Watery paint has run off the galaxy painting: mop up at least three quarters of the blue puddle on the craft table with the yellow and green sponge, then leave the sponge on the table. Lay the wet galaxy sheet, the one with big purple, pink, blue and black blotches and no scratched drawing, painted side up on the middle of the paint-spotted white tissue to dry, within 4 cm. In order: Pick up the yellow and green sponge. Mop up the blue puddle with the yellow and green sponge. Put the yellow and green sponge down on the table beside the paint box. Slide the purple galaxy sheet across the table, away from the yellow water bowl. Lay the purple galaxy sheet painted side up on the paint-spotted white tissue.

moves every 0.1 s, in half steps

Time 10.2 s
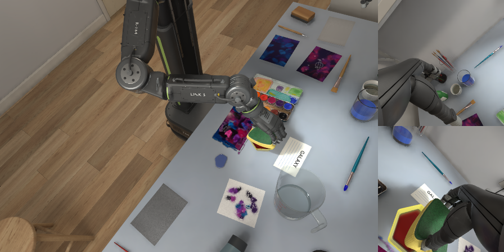C558 R531687353500600500586500449070t513494604i517577605m503575605r489573602l477572592e438634380 L584616409500600500419500559081t513510603i518411604m503410605r489410602l476412586e585574497

R348498458501520502500
R348500458501520502500
R355508459501520502500
R382540469500516500500i500499500
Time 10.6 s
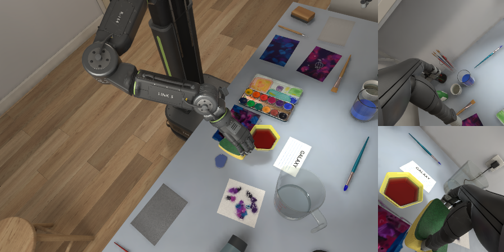C558 R511688347500600500581500441070t513494604i517577605m503575605r489573602l477572592e421617380 L584616409500600500419500559081t513510603i518411604m503410605r489410602l476412586e585574497

R415572478500512500500
R452588490
R475586496e510552511
R490572502
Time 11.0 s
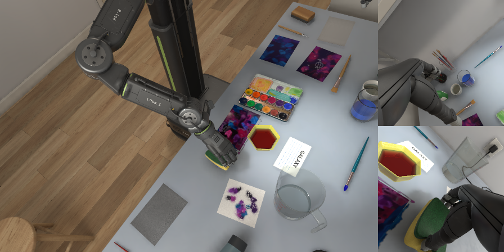C558 R498699343500600500577500436071t513494604i517578605m503576605r489573602l477572592e419617381 L584616409500600500419500559081t513510603i518411604m503410605r489410602l476412586e585574497

R497556503
R500536504
hold
R499510503
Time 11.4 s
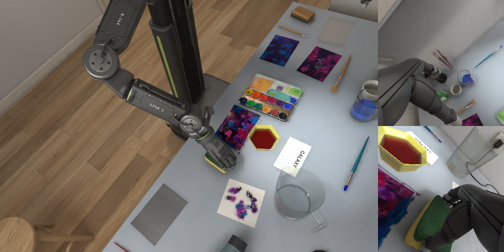C558 R497706343500600500577500436073t513492603i517578605m503576605r489573602l477572592e420622382 L584616409500600500419500559081t513510603i518411604m503410605r489410602l476412586e585574497

hold
hold
hold
R490502508
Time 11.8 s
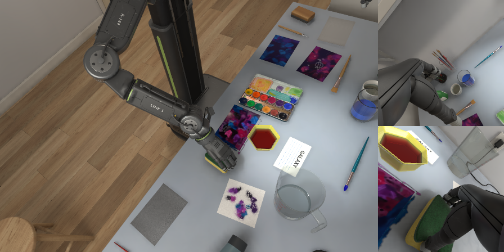C558 R497707343500600500577500436073t513491603i517579605m503576605r489573602l477572592e421623382 L584616409500600500419500559081t513510603i518411604m503410605r489410602l476412586e585574497

R482502515
R473502520
R470502524
R470502524
